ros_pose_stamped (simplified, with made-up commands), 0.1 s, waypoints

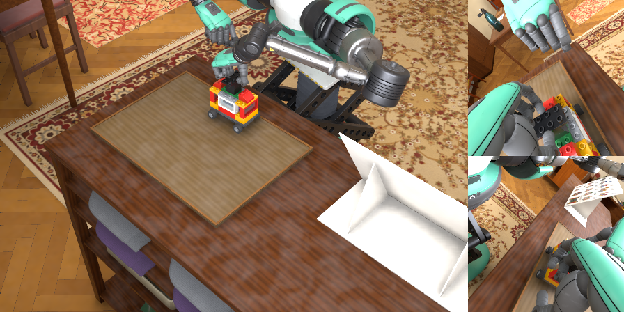R 368 -19 984, 1 0 -100, -26 97 0, 22, tips 16 21 107, 17 72 108, 7 44 74, -10 40 66, -21 39 59. L 427 129 966, -5 -1 -100, -26 97 1, 16, tips 17 -25 106, 18 -68 108, 6 -45 63, -10 -43 56, -22 -41 51. Base. Camera 1163 1217 1969, -40 -59 -70, -82 57 -1
right_pose: {position: {x: 0.3677, y: -0.0190, z: 0.9835}, orientation: {x: -0.130, y: 0.991, z: 0.001, w: 0.005}}
right_gripper: {position: 0.0219}
right_thumb: {thumb_x: 0.0163, thumb_y: 0.0211, thumb_z: 0.1066}
right_index: {index_x: 0.0165, index_y: 0.0725, index_z: 0.1079}
right_middle: {middle_x: 0.0065, middle_y: 0.0436, middle_z: 0.0744}
right_ring: {ring_x: -0.0099, ring_y: 0.0402, ring_z: 0.0662}
right_little: {little_x: -0.0214, little_y: 0.0387, little_z: 0.0591}
left_pose: {position: {x: 0.4268, y: 0.1292, z: 0.9660}, orientation: {x: 0.129, y: -0.991, z: 0.000, w: 0.026}}
left_gripper: {position: 0.0160}
left_thumb: {thumb_x: 0.0172, thumb_y: -0.0253, thumb_z: 0.1063}
left_index: {index_x: 0.0176, index_y: -0.0677, index_z: 0.1077}
left_middle: {middle_x: 0.0065, middle_y: -0.0448, middle_z: 0.0627}
left_ring: {ring_x: -0.0100, ring_y: -0.0428, ring_z: 0.0563}
left_little: {little_x: -0.0218, little_y: -0.0414, little_z: 0.0513}
base: {forward: 0.0000, left: 0.0000, turn_left: 0.000}

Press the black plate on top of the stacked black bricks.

right_pose: {position: {x: 0.3668, y: -0.0190, z: 0.9826}, orientation: {x: -0.130, y: 0.992, z: 0.003, w: 0.001}}
right_gripper: {position: 0.0220}
right_thumb: {thumb_x: 0.0161, thumb_y: 0.0214, thumb_z: 0.1066}
right_index: {index_x: 0.0161, index_y: 0.0717, index_z: 0.1078}
right_middle: {middle_x: 0.0065, middle_y: 0.0436, middle_z: 0.0741}
right_ring: {ring_x: -0.0100, ring_y: 0.0402, ring_z: 0.0654}
right_little: {little_x: -0.0205, little_y: 0.0386, little_z: 0.0577}
left_pose: {position: {x: 0.4268, y: 0.1286, z: 0.9676}, orientation: {x: 0.129, y: -0.991, z: 0.000, w: 0.026}}
left_gripper: {position: 0.0191}
left_thumb: {thumb_x: 0.0162, thumb_y: -0.0223, thumb_z: 0.1063}
left_index: {index_x: 0.0166, index_y: -0.0697, index_z: 0.1077}
left_middle: {middle_x: 0.0064, middle_y: -0.0448, middle_z: 0.0626}
left_ring: {ring_x: -0.0101, ring_y: -0.0431, ring_z: 0.0562}
left_little: {little_x: -0.0212, little_y: -0.0405, little_z: 0.0520}
base: {forward: -0.0001, left: 0.0003, turn_left: 0.001}
